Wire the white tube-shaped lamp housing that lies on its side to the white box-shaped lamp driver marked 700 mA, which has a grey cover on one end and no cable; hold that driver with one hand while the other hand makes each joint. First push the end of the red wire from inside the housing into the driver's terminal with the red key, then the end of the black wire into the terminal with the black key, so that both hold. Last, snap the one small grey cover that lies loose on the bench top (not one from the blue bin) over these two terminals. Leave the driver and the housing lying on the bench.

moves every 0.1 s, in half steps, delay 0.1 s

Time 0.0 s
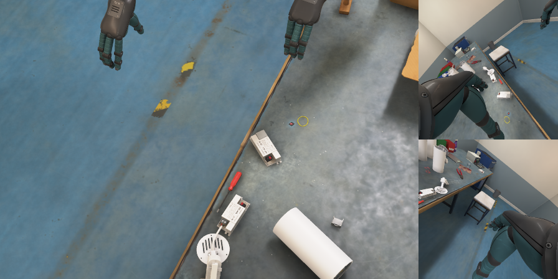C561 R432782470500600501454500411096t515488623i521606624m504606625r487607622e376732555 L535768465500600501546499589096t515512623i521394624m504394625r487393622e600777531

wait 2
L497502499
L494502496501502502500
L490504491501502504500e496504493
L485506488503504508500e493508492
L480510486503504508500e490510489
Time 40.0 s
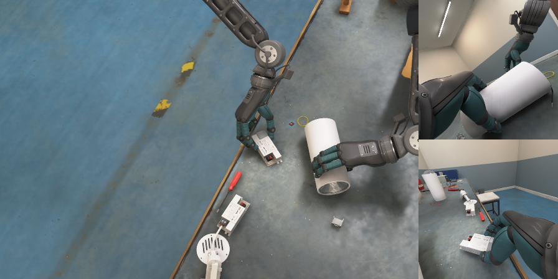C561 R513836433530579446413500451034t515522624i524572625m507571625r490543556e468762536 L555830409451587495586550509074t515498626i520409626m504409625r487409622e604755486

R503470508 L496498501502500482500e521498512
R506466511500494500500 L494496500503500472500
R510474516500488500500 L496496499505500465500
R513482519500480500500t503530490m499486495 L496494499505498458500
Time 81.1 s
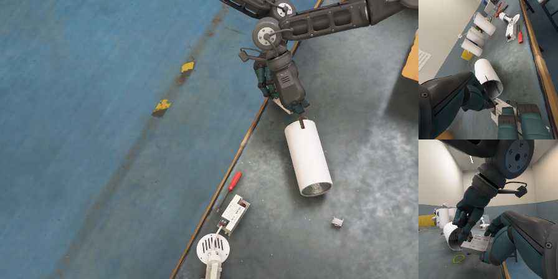C561 R525828466523559422435450443034t515522624i523571626m506571625r490543556e456777553 L538827450539592498486508599000t510451623i519455624m506454564r490457556e602759489

R491502510e492512520
R492502507m500488496 L502500499t506491497i501509496
Lt506495499i500504498
Lm500501500r500500501
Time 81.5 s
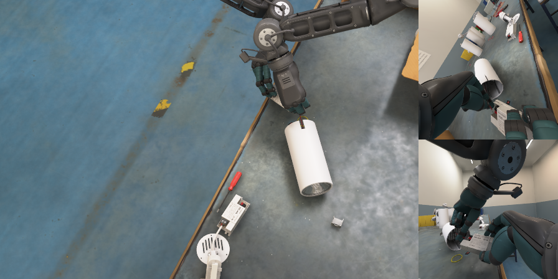C561 R524829467523559422435450443034t516522624i523571625m506571625r490543556e455779555 L538827450539592498486508599000t510451623i518456623m506454564r490457556e603759489

Lm500501501r500501501
hold
Lr500501501
hold
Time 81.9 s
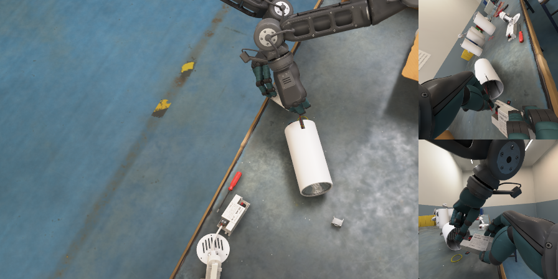C561 R524829467523558422435450443034t516522624i523571625m507571625r490543556e455779555 L538827450539592498486508599000t509453624i518456623m506455564r490458557e603759489

R492500501503496501500 L500500500500506500500t506492498
R480502503503492503500 L500500500500514500500i500505498
R467502503504486505500 L498500501502526499500r500499499
R460502501506480504500 L499500503503532501500t507491498m500500499
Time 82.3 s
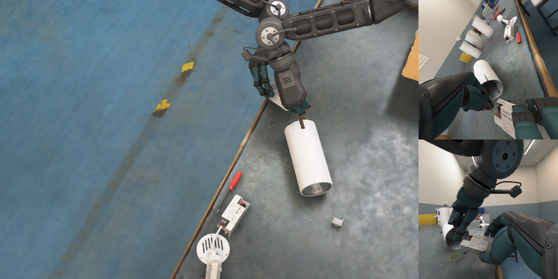C561 R522829467525560424438450440034t516522624i523571625m507571625r490543556e452778555 L538827450538592496492508599000t509453624i518456623m506455564r490458557e604759489

R459500493506478504500 L499500504503536501500i501505498
R463500483506478504500 L501502502501536502500t506491497
R468498473506478506500 L501500502501538502500t507490497i501506497
R468496467506476506500e450466477 L503500503501538502500
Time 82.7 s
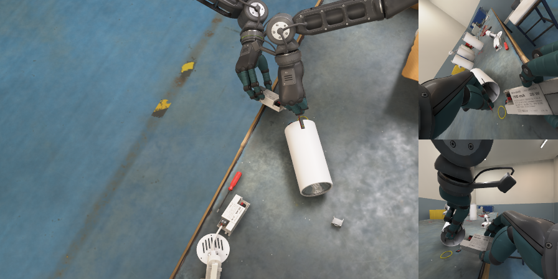C561 R514829465535565432452451428034t516522624i523571625m507571625r490543556e436774554 L538828450535593487520506598000t509452624i518456623m506454564r490457556e612754490

R468494462506476504500e456464475 L501500502503536501500r500500499
R470496462506478504500e462464475 L500502500502536499500t507494499i500503499
R472496461508478506500t502527492 L500502500497534499500r500500501
R472496461506478506500 L504504499492532496500m500501501
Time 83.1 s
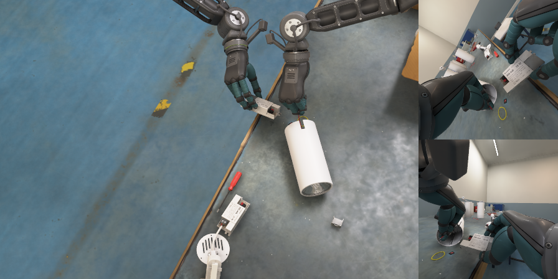C561 R508829459542568440464452420034t516522624i523571625m507571625r490543556e430768550 L538828450531593480542505591000t509453624i518456623m506454564r490457556e617750491

R476494466506482504500 L501506496485528494500r500501502
R481498475503486503500 L500510494478524491500
R492498488503492501500 L501510491473520490500t508492498e496504501
Rt503528491i499485496 L503512491473520488500i501504498
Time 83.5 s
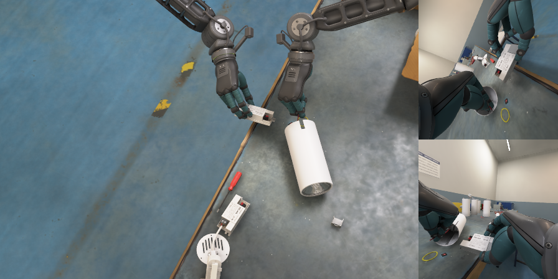C561 R504828453547572448475454415034t515522624i523571625m507571625r490543556e425762547 L538829448531587461560514579000t508453624i518456623m506454564r490458558e620749492

L502510489473520488500
L503512491473522488500
R498500501 L502510493476518491500t507494499i500503499
L503508495483514493500
